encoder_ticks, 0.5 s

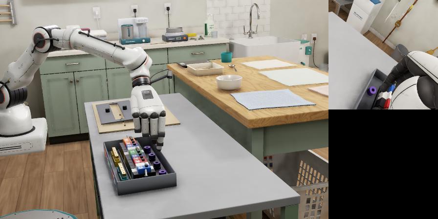R joints 42 42 64 -49 61 46, 590 -578 114, 0 1 -100, 3 -100 -1, 23, tips 21 36 176, 21 98 178, 9 62 105, -14 57 94, -31 56 85. Torso joints 405. Base. Camera 340 -1883 605, 20 94 -27, 97 -23 -5
2522,2528,2773,1485,2737,2570,23,21,36,176,21,98,178,9,62,105,-14,57,94,-31,56,85,405,0,0,2048

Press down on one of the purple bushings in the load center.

2558,2608,2631,1512,2771,2470,23,22,36,176,21,98,178,9,62,106,-14,57,93,-30,56,85,405,0,0,2048
